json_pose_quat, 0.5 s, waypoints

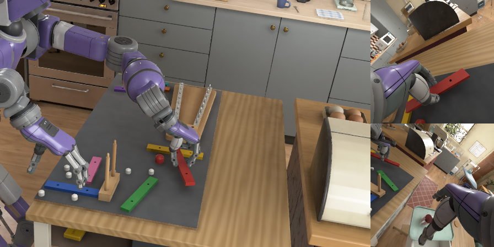R 388 -434 1097, 0 0 -100, 100 0 0, 96, tips 15 -12 123, 21 106 124, 4 106 125, -13 107 122. L 631 -59 943, 0 0 -100, -91 -41 -1, 23, tips 15 -25 125, 24 -62 126, 6 -63 126, -10 -41 59. Base. Camera 723 -1346 1767, -7 88 -48, 98 14 12
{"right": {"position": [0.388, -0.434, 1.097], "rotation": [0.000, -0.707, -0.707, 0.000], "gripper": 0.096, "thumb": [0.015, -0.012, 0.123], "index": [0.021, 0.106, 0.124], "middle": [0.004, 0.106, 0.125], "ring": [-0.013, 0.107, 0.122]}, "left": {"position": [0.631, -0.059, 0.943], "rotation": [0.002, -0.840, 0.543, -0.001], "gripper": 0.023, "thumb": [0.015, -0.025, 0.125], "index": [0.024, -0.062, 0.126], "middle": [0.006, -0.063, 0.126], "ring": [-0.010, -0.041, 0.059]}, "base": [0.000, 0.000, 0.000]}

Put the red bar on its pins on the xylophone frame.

{"right": {"position": [0.388, -0.433, 1.097]}, "left": {"position": [0.625, 0.056, 0.972], "rotation": [-0.001, -0.895, 0.445, 0.002], "gripper": 0.009, "thumb": [0.017, -0.035, 0.123], "index": [0.023, -0.057, 0.125], "middle": [0.006, -0.059, 0.124]}}
